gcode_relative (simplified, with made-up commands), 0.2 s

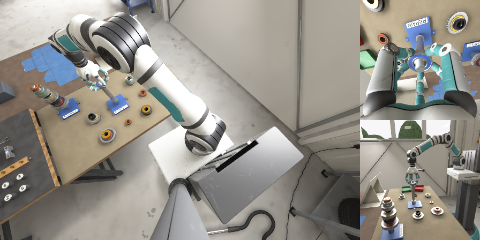R 639 288 1035, 1 0 -100, 90 44 0, 49, tips 0 -31 145, 30 -10 145, 19 27 145, -19 28 145, -31 -10 145. Base. Camera -10 157 1645, 32 -21 -92, -53 -85 0

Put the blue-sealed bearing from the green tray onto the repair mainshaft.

G91 G1 X-0.1 Y0.0 Z-7.7 A0.0 B0.0 C0.0 S34.4
